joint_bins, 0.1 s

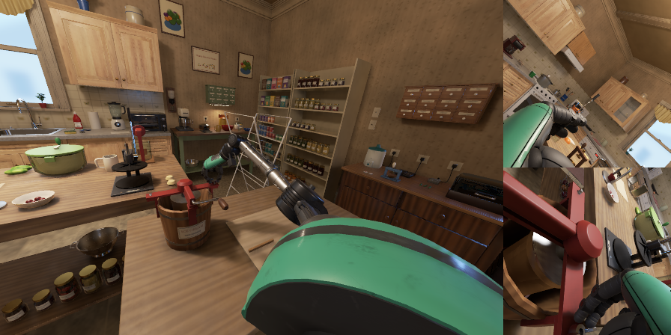R joints 57 66 -23 60 80 -73 -59, 546 -598 1059, 18 -27 -95, 84 55 0, 17, tips 14 30 125, 24 61 126, 7 63 126, -10 40 66, -22 39 60. L joints 18 -4 13 134 13 -45 67, 529 255 1245, 83 -54 9, -51 -82 -25, 96, tips 15 12 123, 21 -106 124, 4 -106 125, -13 -107 122, -28 -104 102. Torso joints 282. Base. Head -60 18. Camera 76 -81 1385, 45 -82 -35, -86 -50 7

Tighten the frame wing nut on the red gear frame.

128 128 126 133 111 129 178 2 128 132 127 127 126 128 128 126 128 128 128 126 129 128 127 128 128 128 128 128 128 128 255 128 128 128 128 128 128 128 128 128 128 128 128 128 128 128 128 128 128 128 128 128
